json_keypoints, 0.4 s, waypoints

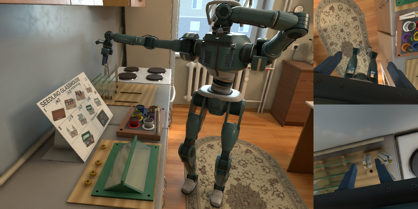R 173 -843 200, 11 -23 -97, -91 -42 0, 44. L 414 53 378, 0 0 -100, 0 -100 0, 110. Base. Camera 1346 277 596, -79 -44 -42, -50 87 2
{"right": {"points": [159.8, -816.0, 316.5, 201.9, -829.8, 200.5, 143.4, -856.8, 200.3]}, "left": {"points": [413.5, 53.3, 497.8, 413.7, -11.8, 377.8, 413.4, 118.2, 377.7]}, "base": [0.0, 0.0, 0.000]}

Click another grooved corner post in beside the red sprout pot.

{"right": {"points": [158.2, -813.6, 251.6, 200.6, -828.8, 135.9, 142.1, -855.7, 135.8]}, "left": {"points": [413.4, 53.2, 497.7, 413.6, -11.9, 377.8, 413.3, 118.1, 377.7]}}
